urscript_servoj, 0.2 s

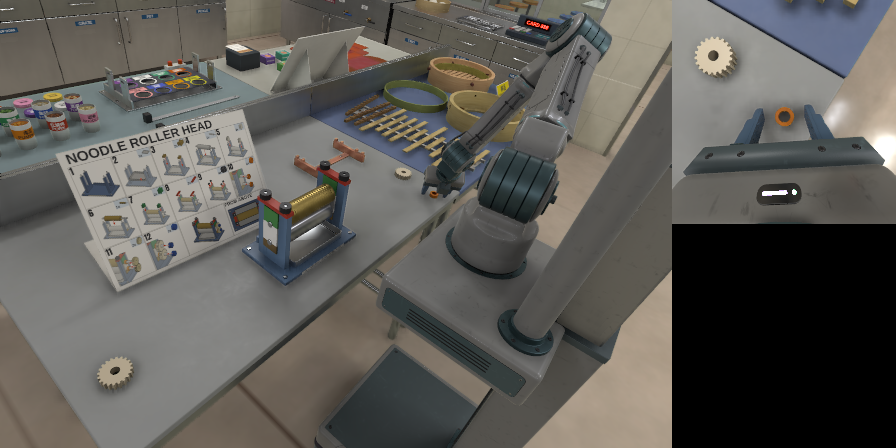R joints 83 57 32 132 -151 40 -44, 330 -363 16, 29 -41 -87, -82 -58 0, 58. Torso joints 595. Base. Camera -50 713 717, 44 -64 -63, -76 -64 12
servoj([1.4428, 0.9941, 0.5514, 2.3035, -2.6388, 0.6912, -0.7737])
rq_move(121)
set_torso([0.595])
set_base([0.000, 0.000, 0.0000])

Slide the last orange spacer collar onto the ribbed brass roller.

servoj([1.4432, 0.9932, 0.5515, 2.3031, -2.6388, 0.6901, -0.7740])
rq_move(204)
